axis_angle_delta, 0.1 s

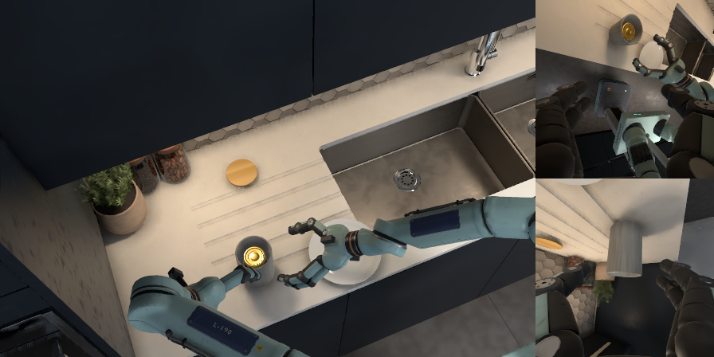R 591 333 1054, 41 71 -58, -87 50 0, 115, tips 0 -69 177, 15 68 178, -15 68 178. L 461 521 1254, 16 -44 -88, 30 -83 47, 122, tips 0 73 177, 15 -71 178, -15 -71 178. Camera 20 539 2460, 49 -14 -86, -37 -93 -6

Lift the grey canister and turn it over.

right position: 0.6 1.1 -0.8; gripper: 11.3; thumb: 0.0 0.2 0.0; index: 0.0 -0.1 0.0; middle: 0.0 -0.1 0.0
left position: 0.0 0.0 0.0; gripper: 11.1; thumb: 0.0 -0.7 0.0; index: 0.0 0.6 0.0; middle: 0.0 0.6 0.0
